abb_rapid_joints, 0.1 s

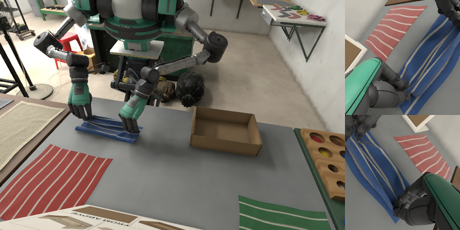R joints 58 33 -64 103 33 -71 42, 535 -36 826, 0 -1 -100, 94 35 0, 0, tips 16 38 126, 22 52 126, 4 52 126, -13 47 121, -28 49 109. L joints 68 52 -73 102 54 -51 27, 558 150 826, 1 0 -100, -89 45 -1, 0, tips 15 -40 126, 21 -52 126, 3 -51 126, -13 -47 121, -28 -49 109. Torso joints 229. Base. Camera 1071 385 1357, -76 -10 -65, -17 98 5
T_ROB_R: MoveAbsJ [57.9,32.5,-63.7,103.2,33.5,-70.6,42.0], vmax, fine, tool0;
T_ROB_R: g_MoveTo 0.0;
T_ROB_R: Set_thumb [15.6,37.6,125.7];
T_ROB_R: Set_index [22.3,52.2,126.2];
T_ROB_R: Set_middle [3.9,52.5,126.3];
T_ROB_R: Set_ring [-12.7,46.6,121.5];
T_ROB_R: Set_little [-27.7,49.1,109.2];
T_ROB_L: MoveAbsJ [68.0,52.2,-73.5,101.9,54.3,-51.4,27.2], vmax, fine, tool0;
T_ROB_L: g_MoveTo 0.0;
T_ROB_L: Set_thumb [14.9,-40.1,125.8];
T_ROB_L: Set_index [21.1,-51.9,126.1];
T_ROB_L: Set_middle [3.3,-51.0,125.7];
T_ROB_L: Set_ring [-13.0,-46.8,121.2];
T_ROB_L: Set_little [-27.6,-49.0,109.4];
Set_torso [228.8];
Set_base [0.0,0.0,0.0];

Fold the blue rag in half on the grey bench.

T_ROB_R: MoveAbsJ [57.7,32.4,-63.7,103.2,33.1,-70.7,42.3], vmax, fine, tool0;
T_ROB_R: Set_thumb [16.2,57.9,118.2];
T_ROB_R: Set_index [20.3,40.6,121.6];
T_ROB_R: Set_middle [3.8,47.0,123.9];
T_ROB_R: Set_ring [-12.7,47.4,121.4];
T_ROB_R: Set_little [-27.8,49.8,109.2];
T_ROB_L: MoveAbsJ [67.9,52.2,-73.5,101.8,54.3,-51.3,27.1], vmax, fine, tool0;
T_ROB_L: Set_thumb [16.4,-59.6,119.0];
T_ROB_L: Set_index [19.9,-40.2,122.2];
T_ROB_L: Set_middle [4.1,-45.7,123.0];
T_ROB_L: Set_ring [-13.0,-46.7,121.2];
T_ROB_L: Set_little [-27.7,-49.2,109.4];
Set_base [0.0,-0.1,0.0];
